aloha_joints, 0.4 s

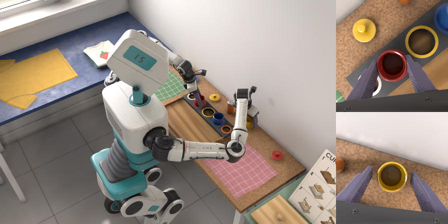R joints 79 31 -68 83 -114 88 -144, 614 -160 40, 33 7 -94, 20 -98 0, 82. L joints 108 38 -105 114 -93 67 -132, 478 99 48, 30 -16 -94, -48 -88 0, 56. Torso joints 216. Base. Camera -419 -1141 1512, 34 61 -71, 86 -51 -3
[1.889, 0.672, -1.838, 1.990, -1.630, 1.169, -2.297, 0.44, 1.370, 0.538, -1.190, 1.450, -1.989, 1.541, -2.509, 0.64, 0.216, 0.000, 0.000, 0.000]

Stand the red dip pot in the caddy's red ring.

[1.887, 0.672, -1.840, 1.990, -1.632, 1.168, -2.296, 0.54, 1.371, 0.539, -1.190, 1.453, -1.989, 1.542, -2.507, 0.33, 0.216, 0.000, 0.000, 0.000]
